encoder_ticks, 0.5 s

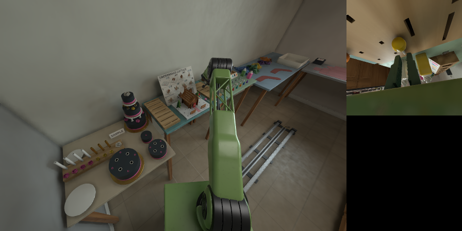R joints 12 66 60 -45 43 -91, 1131 -347 893, 19 -54 -82, 94 34 0, 14. Torso joints 710. Base. Camera 21 189 1632, 70 -5 -71, -7 -100 0
2184,2800,2735,1536,2540,1016,14,710,0,0,2048

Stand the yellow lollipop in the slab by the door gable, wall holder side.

2184,2803,2738,1530,2532,1018,14,710,0,0,2048
